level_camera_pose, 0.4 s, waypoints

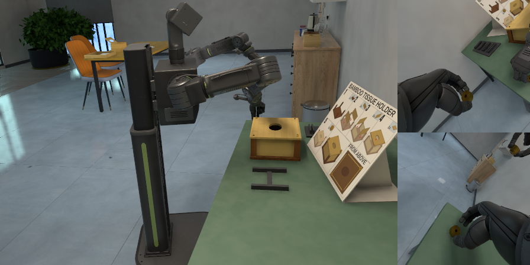R 240 558 1548, 0 100 0, 40 0 92, 28, tips 13 19 105, 20 60 105, 5 60 105, -8 34 55, -18 33 50. L 286 385 1719, 0 100 0, -94 0 35, 17, tips 11 -25 104, 20 -55 105, 6 -54 105, -9 -36 47, -18 -35 43. Base. Camera 592, -2 37 93, 100 6 0
R560640637500600500540500592028t500500500i500500500m500500500r500500500l500500500 L571596680500600500406500535017t500500500i500500500m500500500r500500500l500500500 B500500500

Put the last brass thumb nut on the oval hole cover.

R560645637500600500540500592027i500499500m500499500 L572596680500600500406500535002t504480493i498510496m499510496
